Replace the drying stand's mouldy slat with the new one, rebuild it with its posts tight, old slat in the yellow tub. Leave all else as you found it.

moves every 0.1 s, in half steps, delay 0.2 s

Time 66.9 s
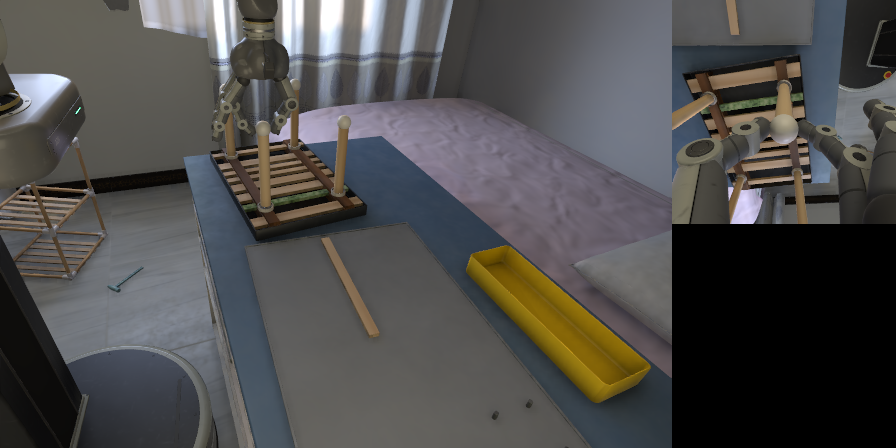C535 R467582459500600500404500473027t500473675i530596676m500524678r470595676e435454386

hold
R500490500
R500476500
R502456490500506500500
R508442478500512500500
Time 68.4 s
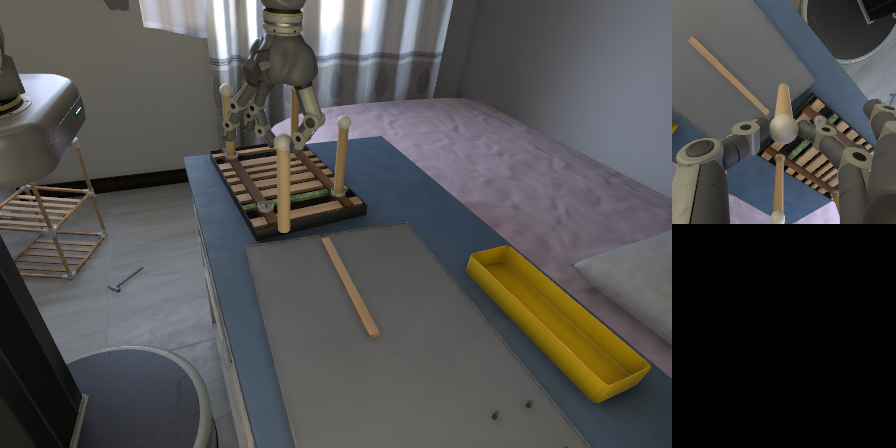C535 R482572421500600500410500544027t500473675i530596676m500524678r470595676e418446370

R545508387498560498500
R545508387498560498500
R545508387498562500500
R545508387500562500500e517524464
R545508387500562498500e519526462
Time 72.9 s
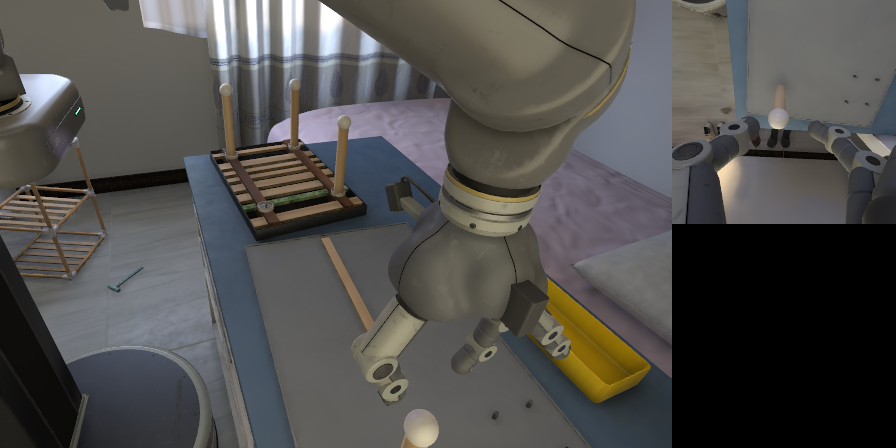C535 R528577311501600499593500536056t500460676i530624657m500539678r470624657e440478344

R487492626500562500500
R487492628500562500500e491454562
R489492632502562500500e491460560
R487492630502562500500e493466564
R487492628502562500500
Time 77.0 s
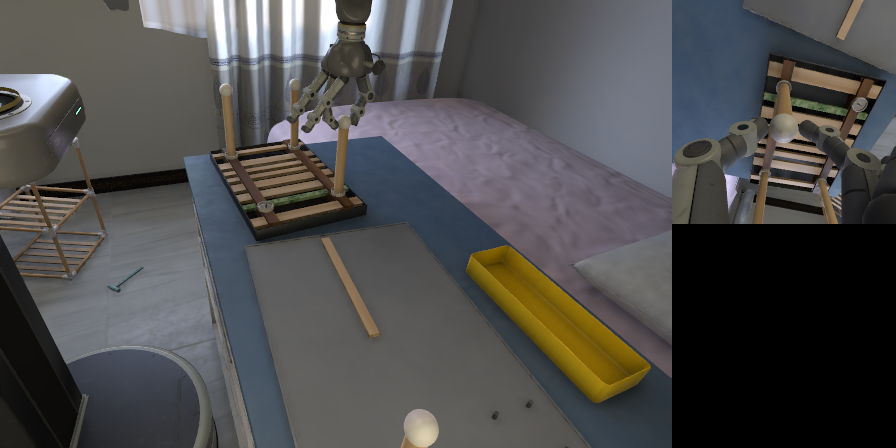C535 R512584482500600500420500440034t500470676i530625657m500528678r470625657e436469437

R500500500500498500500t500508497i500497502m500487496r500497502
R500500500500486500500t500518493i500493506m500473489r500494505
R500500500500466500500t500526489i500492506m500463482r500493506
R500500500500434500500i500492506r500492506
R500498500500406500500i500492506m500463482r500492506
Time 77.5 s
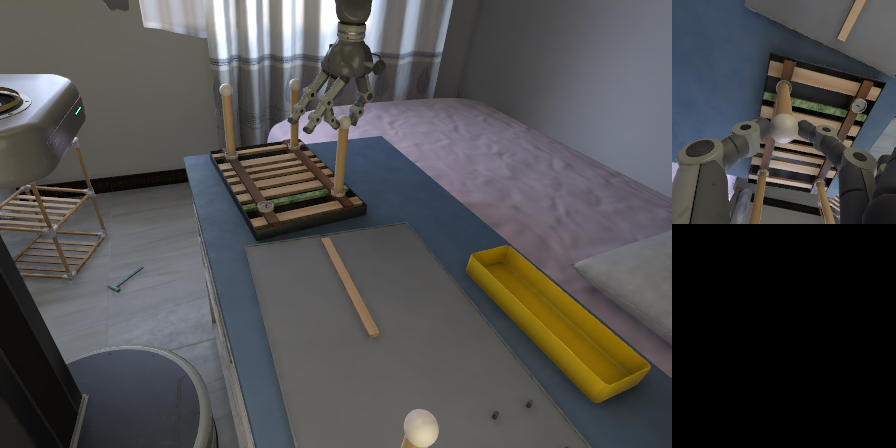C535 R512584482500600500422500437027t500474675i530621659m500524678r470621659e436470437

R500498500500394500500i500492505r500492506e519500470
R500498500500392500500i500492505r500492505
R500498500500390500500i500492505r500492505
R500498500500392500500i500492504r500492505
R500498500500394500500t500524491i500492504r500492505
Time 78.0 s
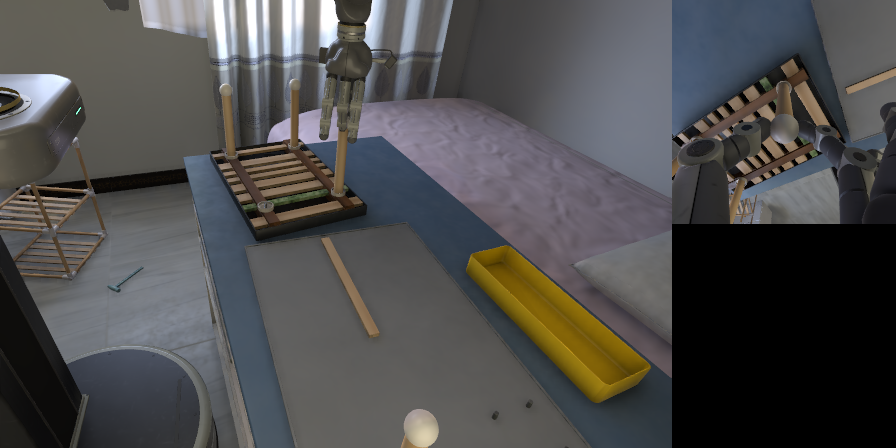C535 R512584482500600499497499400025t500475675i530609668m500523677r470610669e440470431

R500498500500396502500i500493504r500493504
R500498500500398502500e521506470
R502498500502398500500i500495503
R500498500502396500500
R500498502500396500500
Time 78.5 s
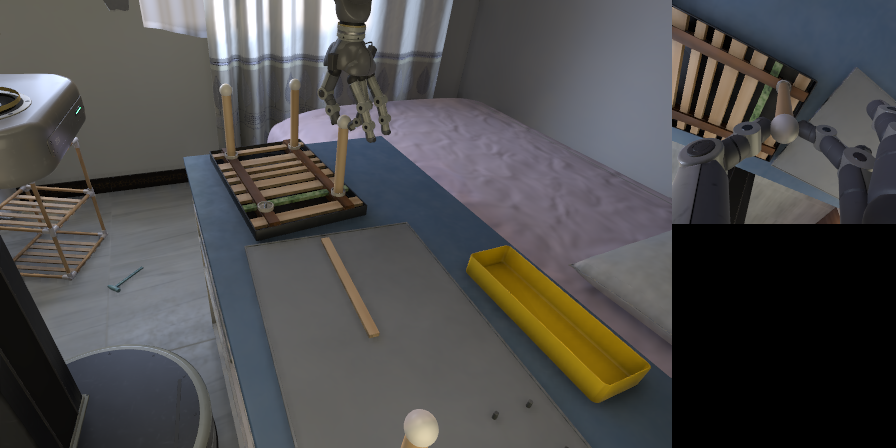C535 R512584482500600499583499445025t500475675i530598674m500524677r470599675e445471424

R500498502500398500500
R500498502500396500500
R500498502500396500500
R500498502500398502500
R498498502500398502500e519518476
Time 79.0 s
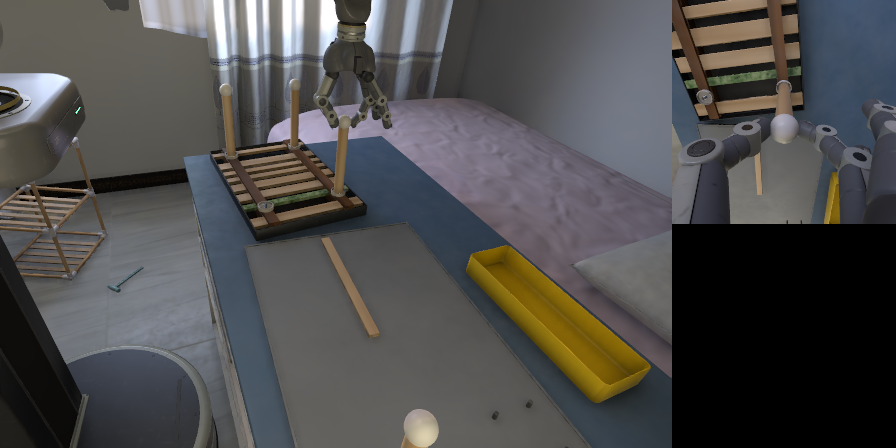C535 R512584482500600500592500540025t500475675i530595676m500523677r470598675e449472418

R498498502500400500500
R498498502500402500500e514514478
R498498502500402500500
R498498502500402500500
R498498502500402500500
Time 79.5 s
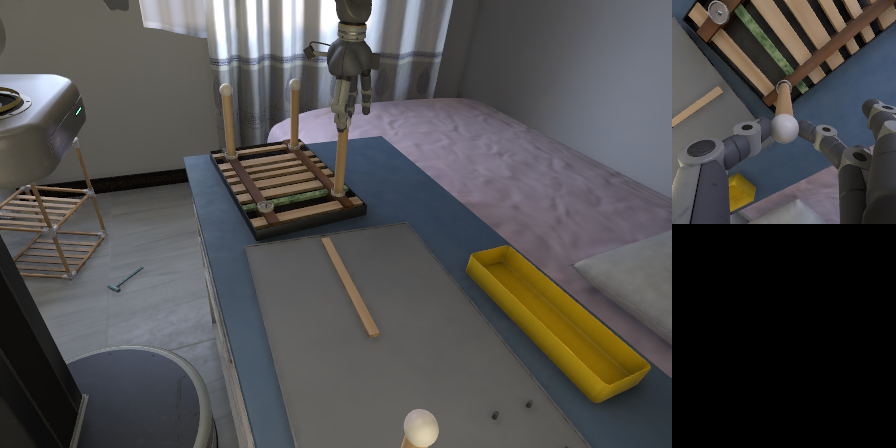C535 R512584482500600500519500598025t500475675i530595676m500523677r470598675e453476412

R498498500500400500500
R498498500500400500500e512514486
R498498500498402500500
R498498500500402500500
R498498500500402502500
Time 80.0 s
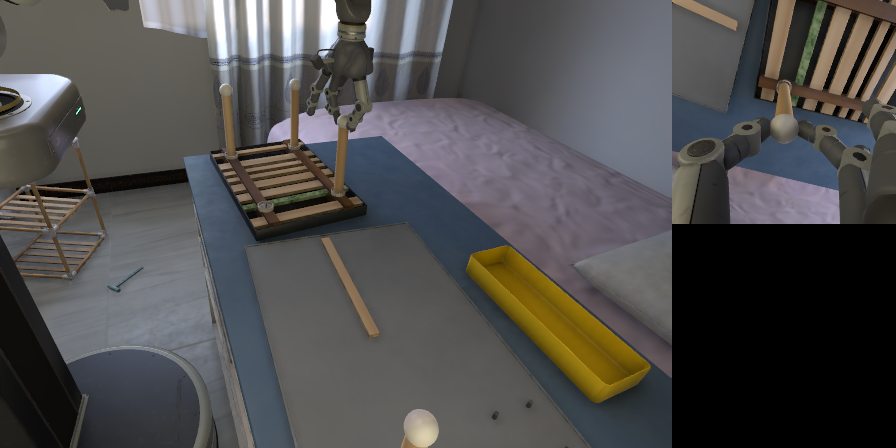C535 R512584482500600500431500572025t500475675i530595676m500523677r470598675e455479408

R498498500500424502500
R498498500500464500500
hold
hold
Rt500519493m500471488r500499500
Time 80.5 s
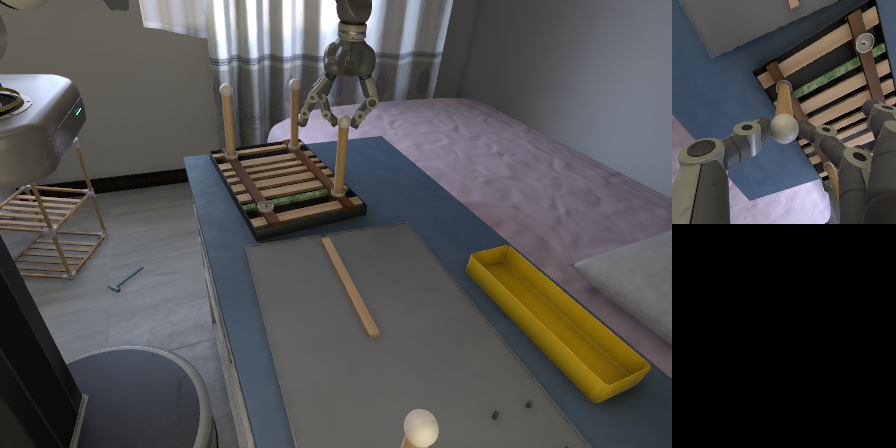C535 R512584482500600500400500508025t500475675i530595676m500523677r470598675e457481407

Rt500506498m500490497
Rt500499500m500501500r500501500
R500500500500508500500t500498500m500502500r500501500
R498500500500546500500t500497500m500503500e483478524
R498500498500588500500t500497500m500503500e465458553
R500498500500604500500t500495500i500515492m500505500r500513492e457458559
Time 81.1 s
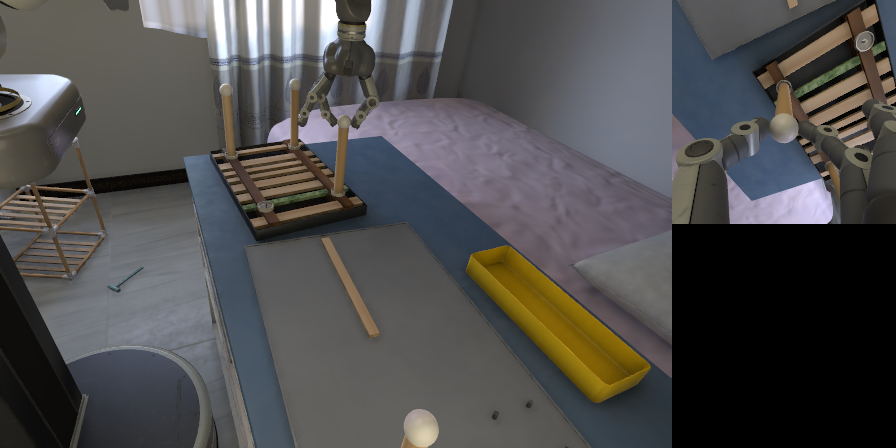C535 R512584482500600500401500515031t500472676i530595676m500526678r470599675e457481407

R502498500500604500500i500520489r500519488
R502498498500604500500i500519488r500519487
R500500498500602500500t500499500i500515489r500513490
R498500500500602500500i500511491r500508493
R498500500498602500500r500505495
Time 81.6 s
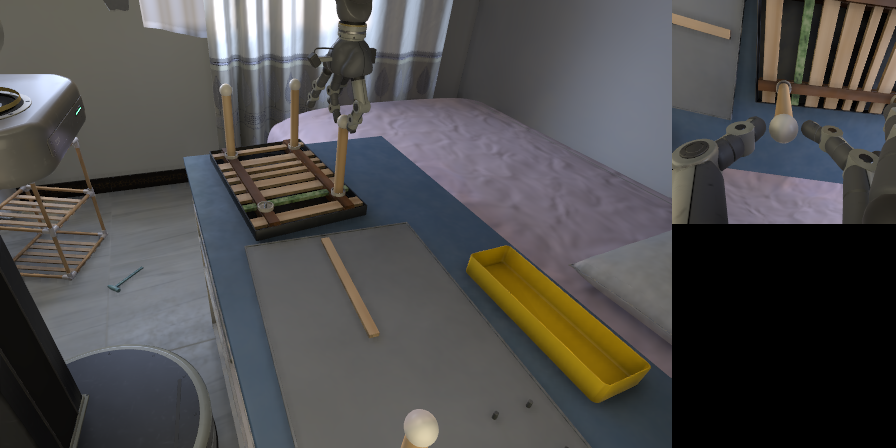C535 R512584482500600500458500591041t500467676i530615665m500531678r470617663e449473418

R500500498498602500500i500504497r500503497
R502500500500604498500
R500498500500604498500
R498498500500602500500
R500500500500602500500r500501500
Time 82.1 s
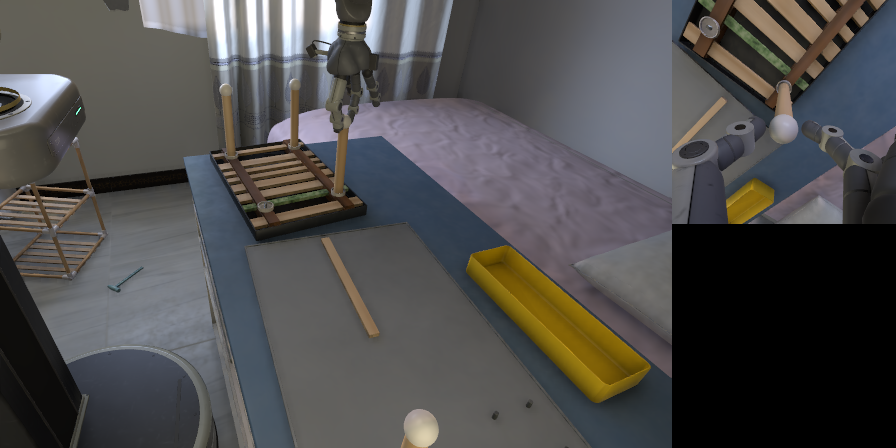C535 R512584482500600500553500585041t500467676i530625657m500531678r470624657e445471424

R500500500500606500500
R500500500500608500500
R500500500500608498500
R500500500500608498500
R500500500500608500500
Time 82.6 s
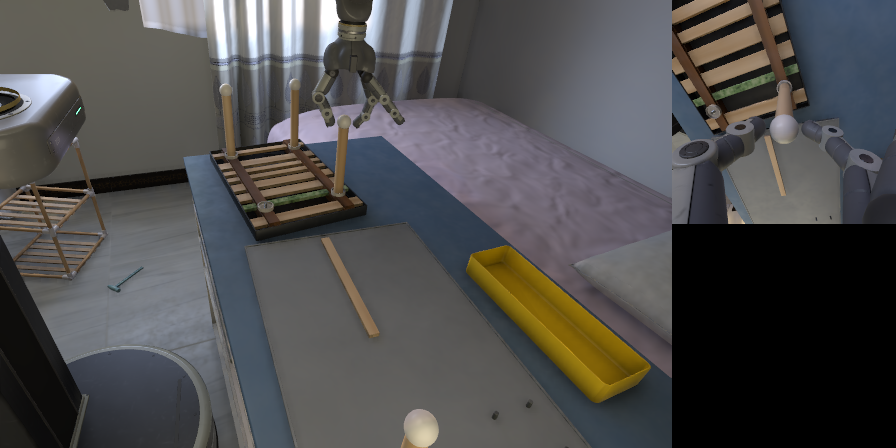C535 R512584482500600500600500499041t500467676i530625657m500531678r470625657e440470431

R500500500500606500500
R500500500500606498500
R498500500500608498500
R498500500500608500500e486502522
R500500498500608500500
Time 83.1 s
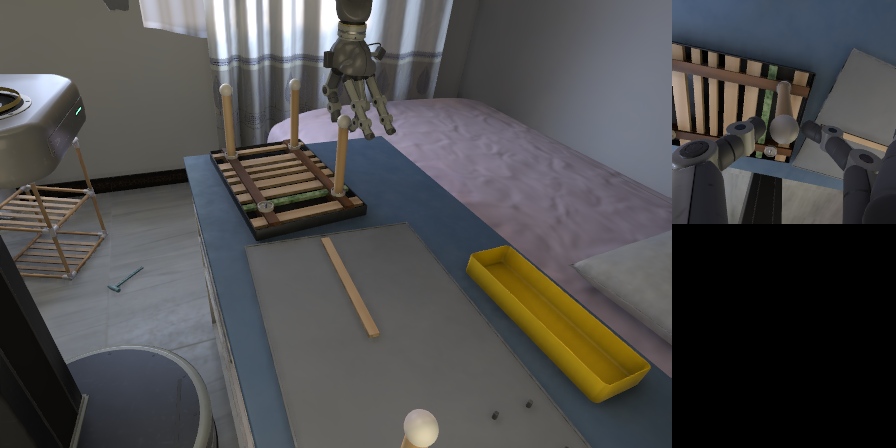C535 R512584482500600500559500419041t500467676i530625657m500531678r470625657e435470439

R502500498500608500500
R500500500500608500500
R500500502500608500500
R500500500500582498500
R500500500498538498500
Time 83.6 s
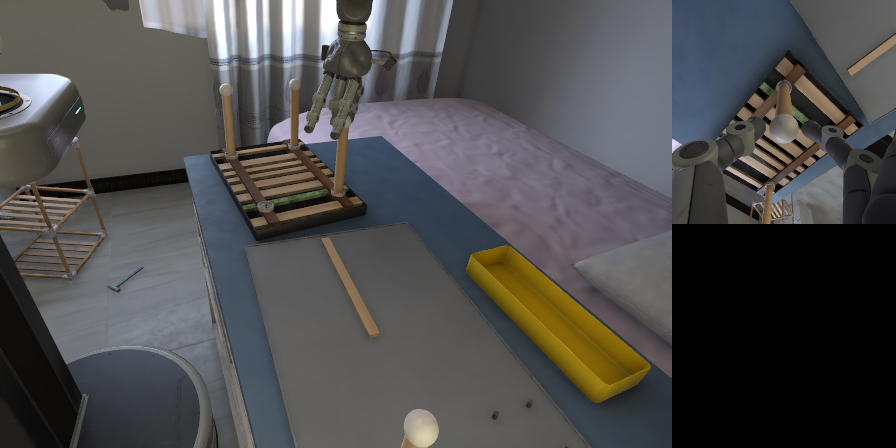C535 R512584482500600500450500413041t500467676i530625657m500531678r470625657e431471446

hold
hold
R500500498
Rt500505500m500495500
hold
R500500498m500495500
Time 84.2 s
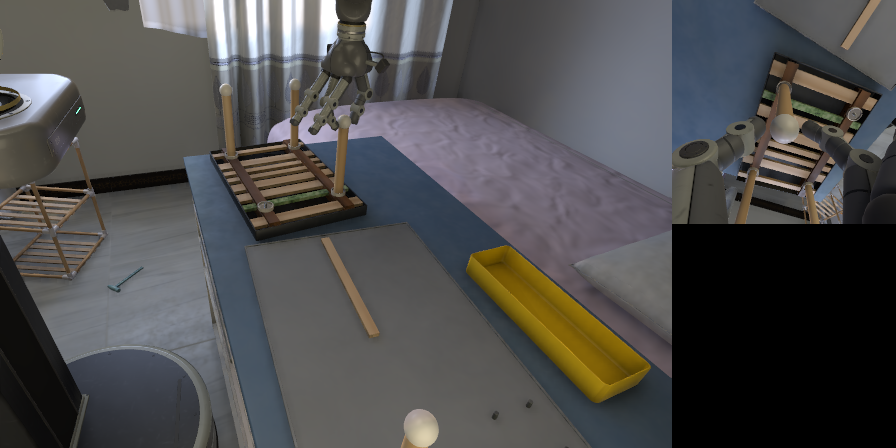C535 R512584482500600499429500430041t500467676i530625657m500531678r470625657e428472449

Rt500505500m500495500
Rm500495500
Rt500502499m500497499
R500500500500476502500t500505498i500498502m500491497r500497502
R500500500500430502500t500510496i500493506m500484494r500493506
R500500498502400500500t500511497i500491507m500483494r500493506
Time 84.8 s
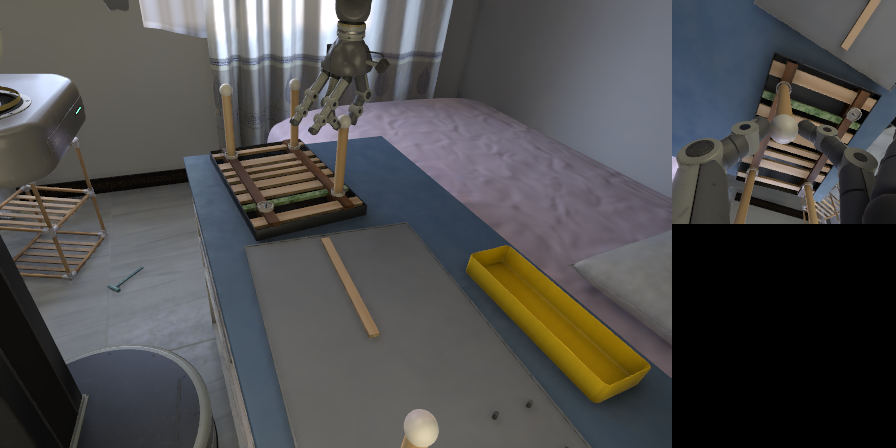C535 R512584482501600499429500430030t500472676i530625657m500525678r470625657e428472449

R500498500502392500500t500511497i500491507m500483494r500492506
R500498500500392500500i500492506r500492506
R500498500500392500500i500492505r500492506
R500498500500392500500i500492505r500492505
R500498500500392500500i500492505r500492505
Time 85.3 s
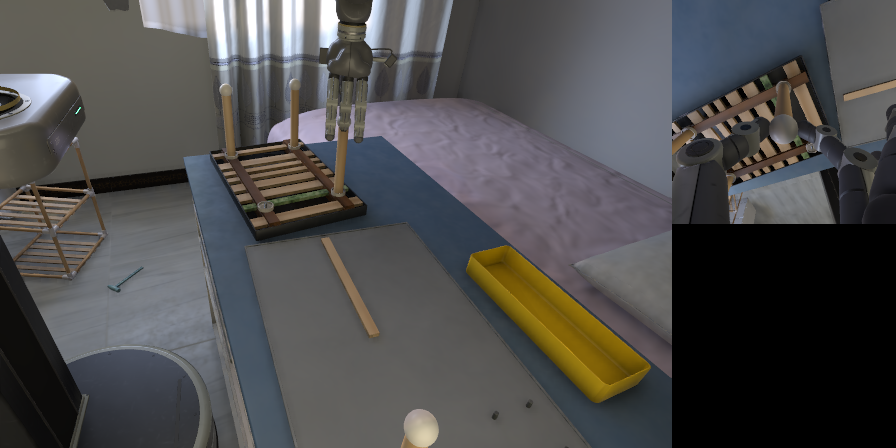C535 R512584482500600500508500400027t500473675i530614666m500524677r470614666e433470442

R498498500500392502500i500492505r500493504
R498498500500392502500i500492504r500493504
R500498500502392500500
R498498500502392500500i500497501r500495502
R498498500500392500500i500496502
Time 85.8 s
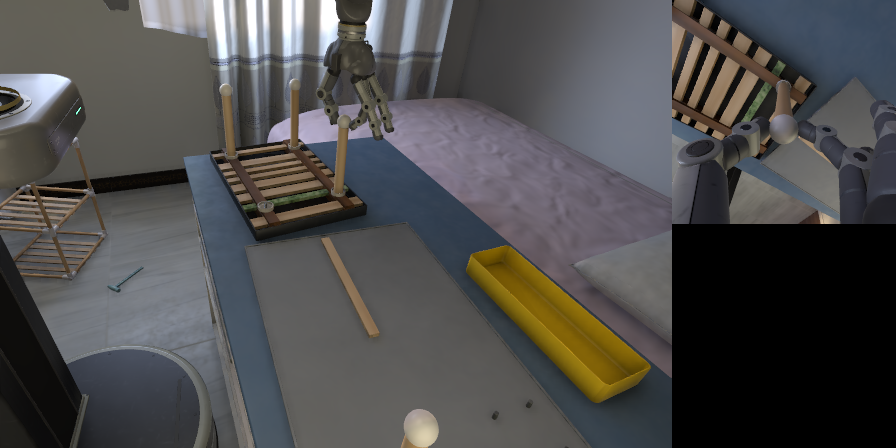C535 R512584482500600499590500457027t500473675i530601674m500524678r470603673e438469435

R498498500500392502500r500497501
R498498500500394502500r500496501
R500498498500396500500e521506470
R498498498500396500500
R498498498500396500500
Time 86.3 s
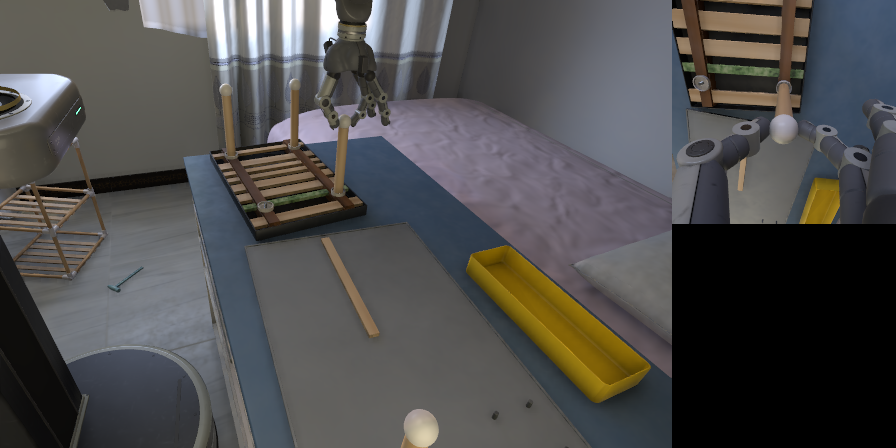C535 R512584482500600500583500555027t500473675i530595676m500524678r470596675e442470428

R500498500500398500500
R500498500498398500500
R500498498498398500500
R500498498500396502500
R500498498500396502500
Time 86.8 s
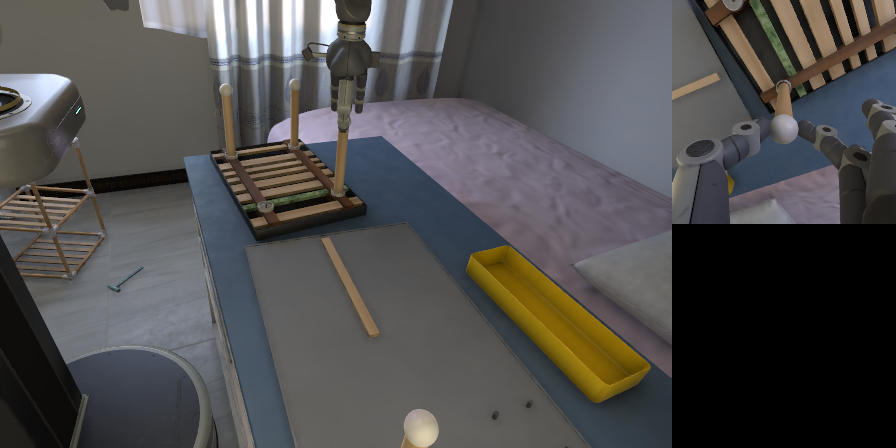C535 R512584482500600500499500600027t500473675i530595677m500524678r470594676e447471421

R500498498500398500500
R500498500500398500500
R498498500500396500500e525520467
R498498498500400500500e535532449
R500498498500438500500e527528463
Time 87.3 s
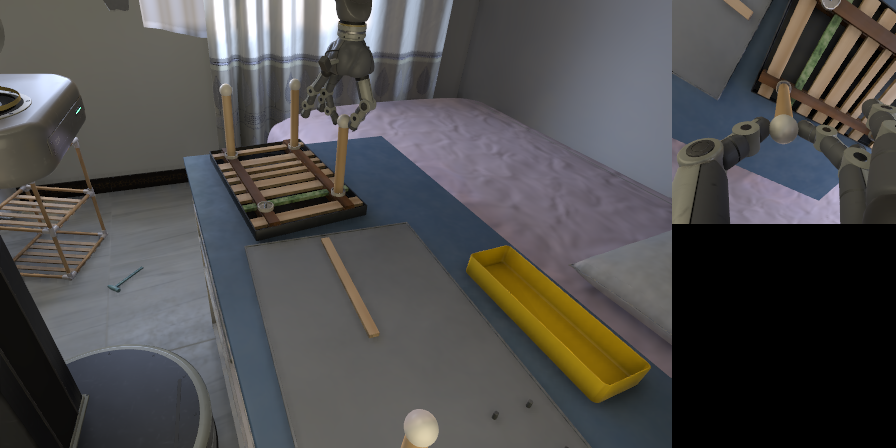C535 R512584482500600500416500554027t500473675i530595677m500524678r470594676e450474416

R500498500500478500500
hold
hold
Rt500509497m500487496
Rt500503499m500495499
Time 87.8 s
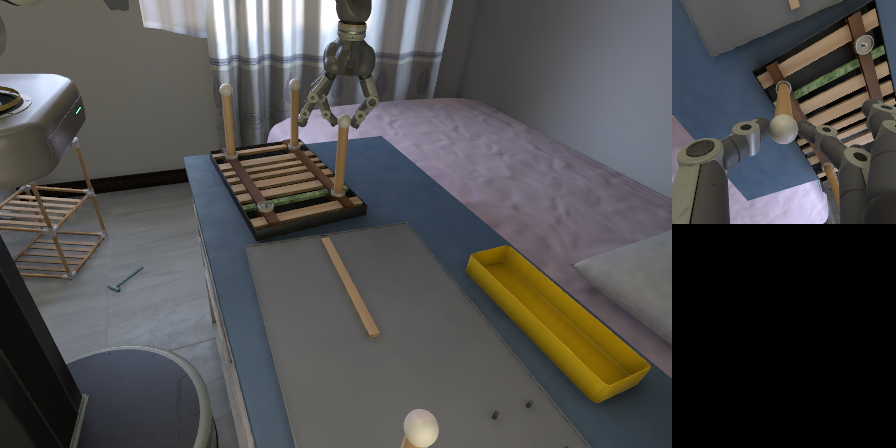C535 R512584482500600500400500508027t500473676i530595677m500524678r470594676e456479408

Rt500499500m500501500
R500498500500508500500t500498500m500502500
R500500500500546500500t500497500m500503500e479478528
R498500500500588500500t500496500m500503500e459460555
R498498500500604498500i500504498m500504500r500504498
R500498500500604498500i500512493r500512494
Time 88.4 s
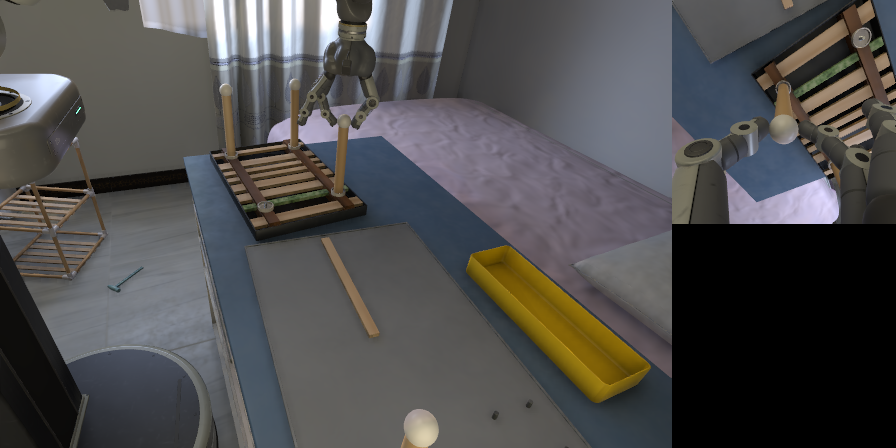C535 R512584481499600500403499523033t500471676i530595677m500527678r470594676e454477411

R502500496500604500500i500517491r500516492
R500500498500602500500t500499500i500519488r500520488
R498500502500602500500i500515489
R498500500500602500500i500510492r500512491
R500500498500602500500i500508494r500508494
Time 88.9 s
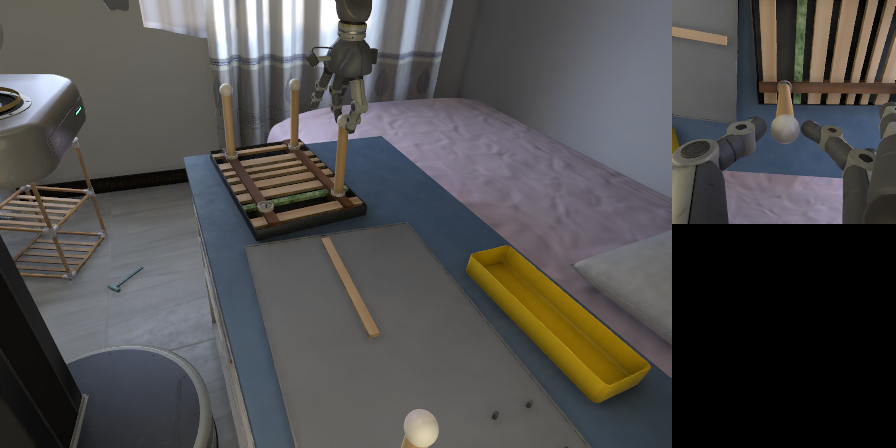C535 R512584481500600500458500591040t500468676i530610669m500531678r470607669e447472420

R500500500500602500500i500505496r500506495
R500498500500604500500
R500498500500604500500
R500500500500604500500
R500500500500606500500
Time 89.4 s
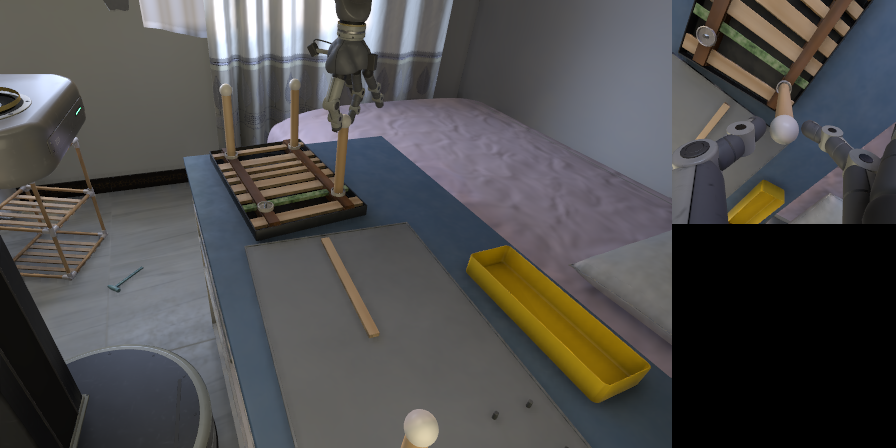C535 R512584482500600500561500579040t500467676i530624658m500531678r470624658e443470426

R500500500500606500500
R500500500500606500500
R500500500500608500500
R500500500500608498500
R500500500500608498500
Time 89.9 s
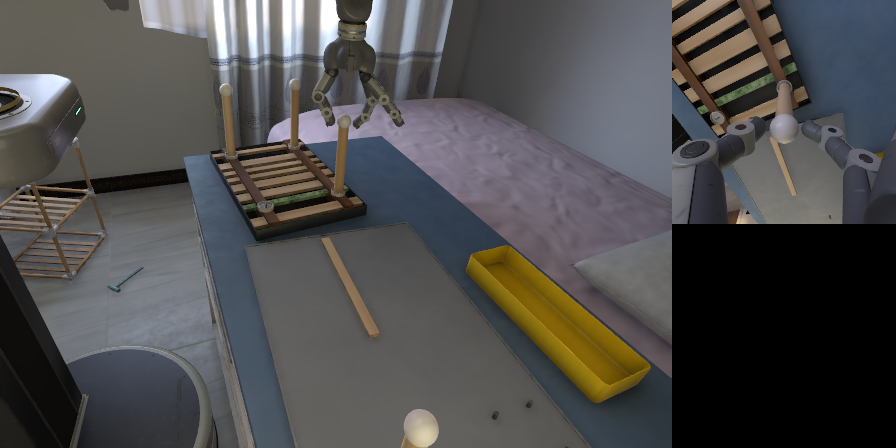C535 R512584482500600500599500489040t500467676i530624658m500531678r470624657e439469433

R500500500500608500500
R500500498500608500500
R500500500500608500500
R498500500500606500500
R498500500500606500500
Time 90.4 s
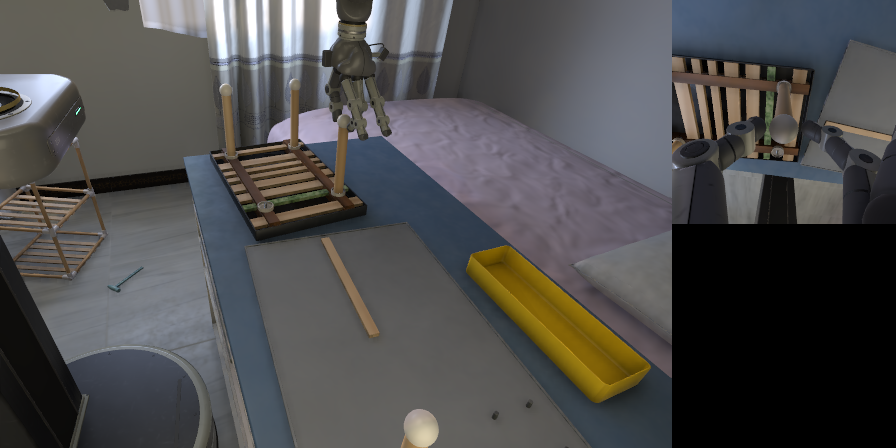C535 R512584482500600500540500409040t500467676i530624658m500531678r470624657e434470441

R500500500500608500500
R500500500498608500500
R500500500498582500500
R500500500500538500500
hold
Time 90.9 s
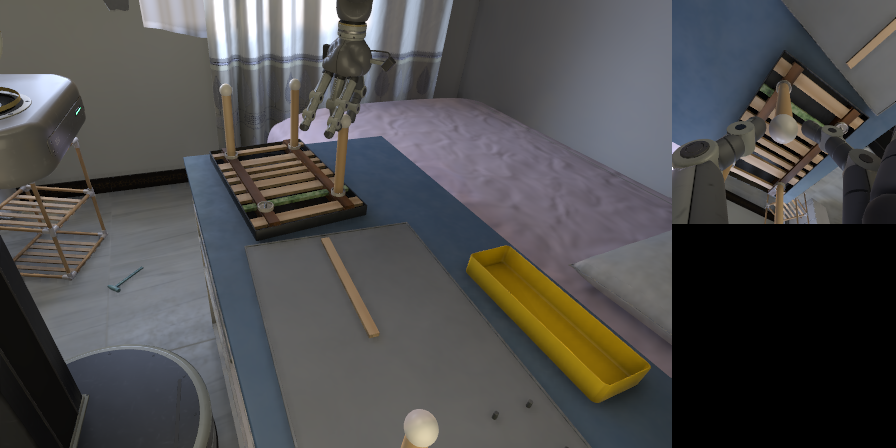C535 R512584482500600500450500413040t500467676i530624658m500531678r470624657e429472449

hold
hold
R500500502t500505500m500495500
hold
Rt500505500m500495500
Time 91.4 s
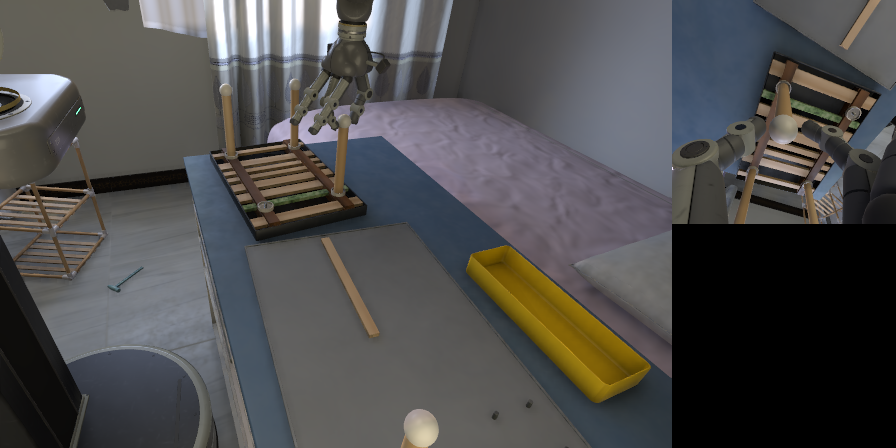C535 R512584482500600500429500430040t500467676i530624657m500531678r470624657e428473451

Rt500505500m500495500
Rt500505500m500499500
R500498500500492500500t500503499m500494498r500499501
R500500500500454500500t500507497i500496503m500487495r500494505
R500500500500414500500t500511496i500492507m500481493r500493506
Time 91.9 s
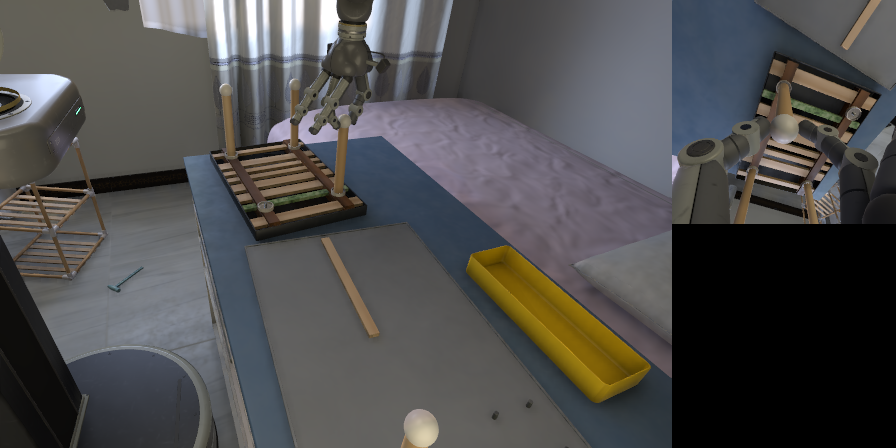C535 R512584482500600500430500429030t500473676i530624657m500526679r470624657e428473451

R500498500500394500500i500490508m500482494r500492506
R500498500500392500500i500492506r500492506
R500498500500392500500i500494504r500492506
R500498500500392500500i500494504r500492505
R500498500500392500500i500494504r500492505
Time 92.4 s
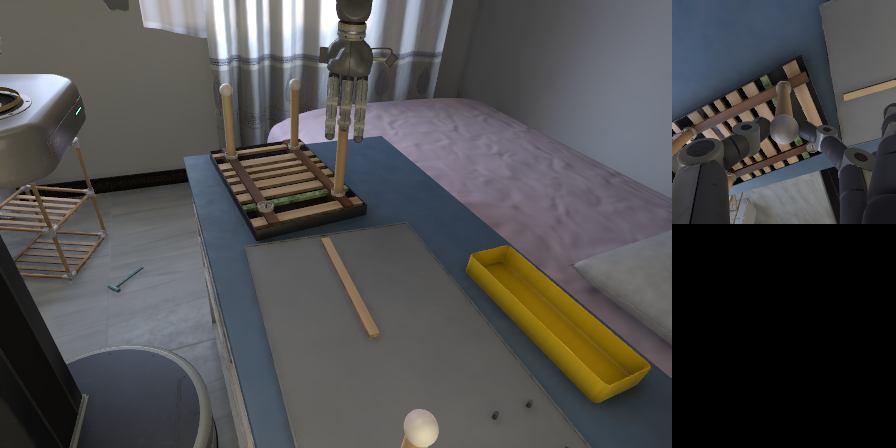C535 R512584482500600499507499400028t500473676i530612667m500525678r470614665e431471445

R500498500500392500500i500494504r500492505
R500498500500392502500r500492505
R500498500500392502500i500498501r500492504
R500498500502392500500r500493503
R498498500502392500500r500494503e521498466
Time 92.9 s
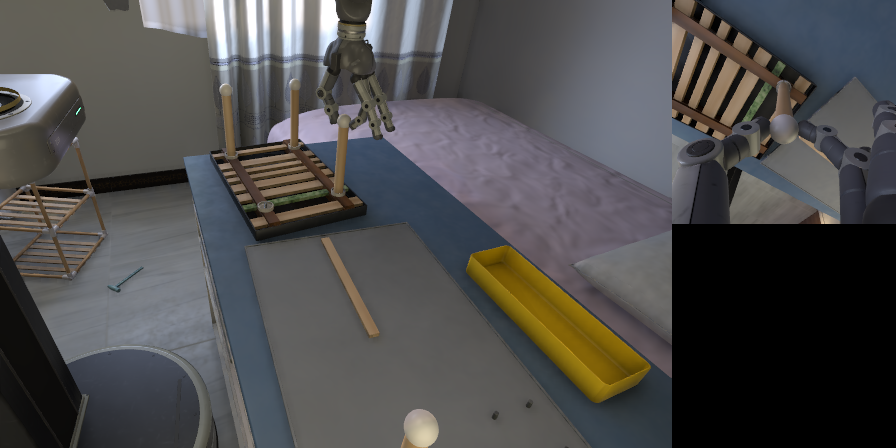C535 R512584482500600499590500456028t500473676i530604673m500524678r470602673e436469437

R500498500500392500500i500498501
R500498500500392500500
R498498500500394500500
R500498500500396500500
R500498500498396502500i500498501
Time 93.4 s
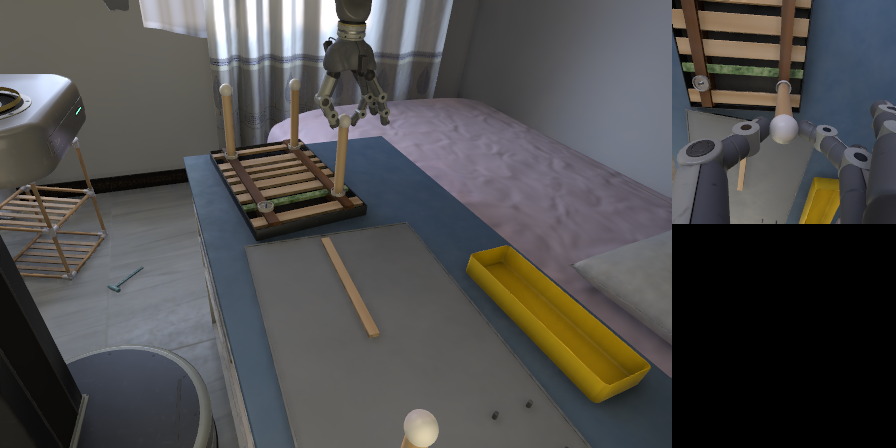C535 R512584482500600500583499555028t500473676i530602673m500524678r470595676e441469429

R500498500498398500500
R500498500500398500500
R498498500500396500500
R500498500500396502500
R500498500500398502500
